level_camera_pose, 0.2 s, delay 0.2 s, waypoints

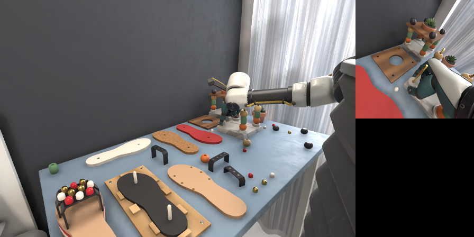R 191 297 792, -26 95 14, 44 -1 90, 16, tips 16 24 124, 15 66 126, 6 44 67, -10 42 60, -21 40 54. Base. Camera 346, -1 33 94, 100 4 0
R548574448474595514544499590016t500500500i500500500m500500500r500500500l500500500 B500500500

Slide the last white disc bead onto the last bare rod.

R548577448473595514544499590000t501506499i501493498m500500499
